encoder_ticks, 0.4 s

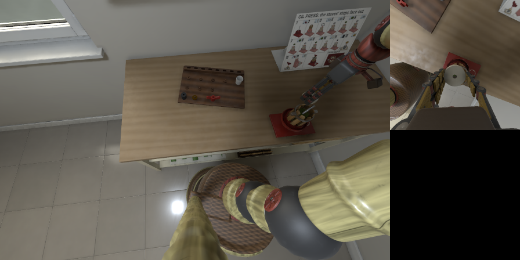R joints 23 -4 23 95 1 66 -69, 489 -192 254, 1 1 -100, 70 -71 0, 56. Torso joints 174. Base. Camera 29 202 779, 35 8 -93, 23 -97 0
2314,2007,2312,3125,2060,2794,1267,56,174,0,0,2048

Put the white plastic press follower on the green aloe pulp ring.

2361,2007,2313,3126,2051,2793,1223,46,174,0,0,2048
